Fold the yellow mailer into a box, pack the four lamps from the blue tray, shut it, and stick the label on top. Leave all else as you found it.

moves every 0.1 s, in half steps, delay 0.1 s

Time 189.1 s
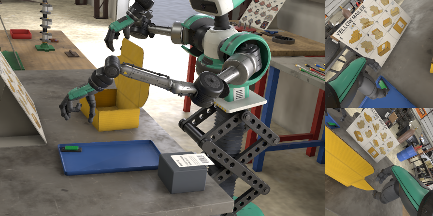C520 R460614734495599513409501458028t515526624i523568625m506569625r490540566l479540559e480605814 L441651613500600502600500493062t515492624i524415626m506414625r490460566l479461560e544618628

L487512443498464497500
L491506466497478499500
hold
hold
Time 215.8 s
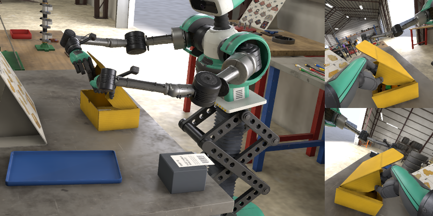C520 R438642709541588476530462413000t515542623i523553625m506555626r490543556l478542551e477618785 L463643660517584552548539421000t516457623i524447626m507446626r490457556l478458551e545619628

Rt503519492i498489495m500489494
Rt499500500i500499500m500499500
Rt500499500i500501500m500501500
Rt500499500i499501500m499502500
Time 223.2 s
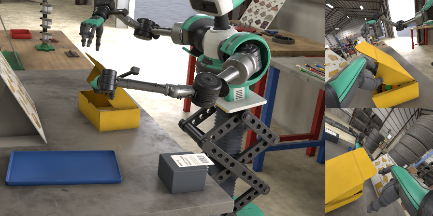C520 R438610720490594468465467412096t515488623i524602626m506606626r490540566l479539560e485607825 L463643660516583553548540422000t516458623i525447626m507447626r490457556l478458551e545619628

R564488455503532501500
R569494447503534501500
R572500438503534501500
R572504433503532501500
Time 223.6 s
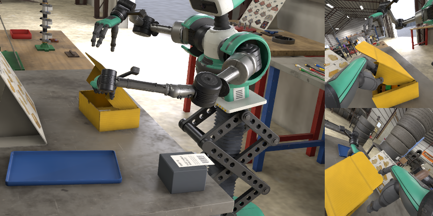C520 R452609710483595474445468423096t515488623i524602626m506606626r490540566l479539560e482603819 L463643660516583553548540422000t516458623i525447626m507447626r490457556l478458551e545619628

R559516432503526501500e471484424
R535530430502516499500e476492428 Lt504469484m497524481
R515530447502508499500
R503516475
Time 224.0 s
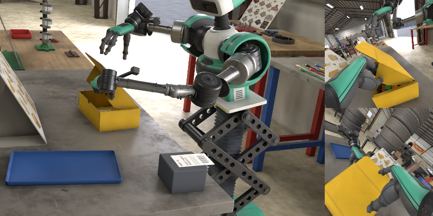C520 R460614696479595478435470430096t515488623i524602626m506606626r490540566l479539560e477601805 L463643660517583553548540422000t516458623i525447626m507447625r490457556l478458551e545619628

hold
hold
hold
hold
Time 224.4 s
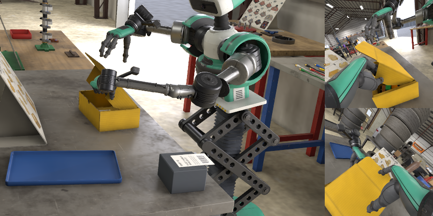C520 R460614695479595478435470430096t515488623i524602625m506606626r490540566l479539560e477602804 L463643660516583553548540422000t516459623i525448626m506447625r490457556l478458551e545619628

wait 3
Ri500504499r500499502
Ri499504499r500498515l501497506
Ri498503499m499501500r498510540l500501527
Ri498501500m498501500r495545553l496526546
Rr496560539l491561537 Li493521489
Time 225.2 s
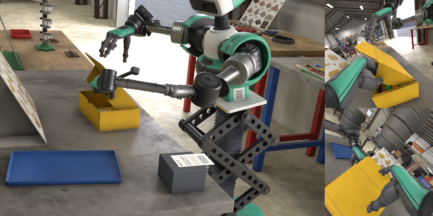C520 R460614695479595478435470430096t515488623i522605624m505606626r489542595l480536578e477602804 L463643660516583553548540422000t516459623i525448626m506447625r490457556l478458551e545619628

Ri499501500r499553515l493559516
Rr502526501
Rr501513498l500513495
Rl500506497
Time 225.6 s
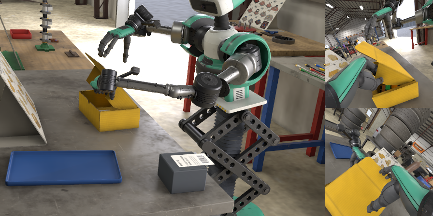C520 R460614695479595478435470430096t515488623i521606624m504607626r487602623l472599605e477602804 L463643660516583553548540422000t516458623i523447626m506447625r490457556l478458551e545619628

Rl500505498
hold
hold
hold
hold
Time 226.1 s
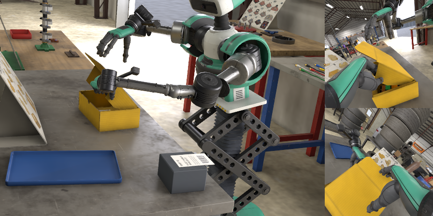C520 R460614695479595478435470430096t515488623i521606624m504607626r487607622l472603603e477602804 L463643660516583553548540422000t516459623i523447625m507447625r490457556l478458551e545619628

hold
hold
hold
hold
Lt504470485m497524481
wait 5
R491508496500498500500
R480514491500496500500
R476518487500494500500
R478516487498494501500
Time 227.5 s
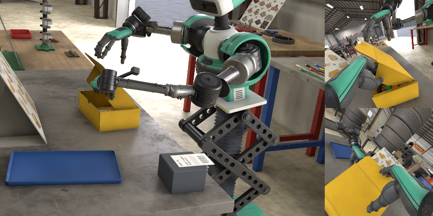C520 R457617694480595477437470429096t515488623i521606624m504607626r487607622l472603603e477603804 L463643660516583553548540422000t516459623i523447625m507447625r490457556l478458551e545619628

R487510494498496501500
hold
hold
hold
hold
